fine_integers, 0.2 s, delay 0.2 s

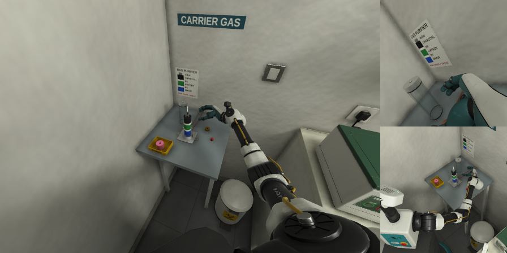R 664 -387 112, 49 78 -39, 86 -51 6, 69, tips 15 5 125, 24 89 126, 6 89 126, -10 40 66, -21 39 60. Base. Head -25 40. Camera 83 -41 618, 67 -32 -67, -42 -91 1
66386,-38739,11248,-19486,-11562,-13367,6858,1487,518,12455,2375,8883,12580,599,8869,12575,-982,3993,6583,-2139,3875,5965,0,0,0,-4335,7042

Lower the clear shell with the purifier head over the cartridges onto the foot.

69790,-37666,11151,-19339,-8705,-15685,6854,1498,501,12453,2367,8909,12560,592,8917,12558,-984,3997,6599,-2096,3902,5977,-4,-2,0,-4316,7042
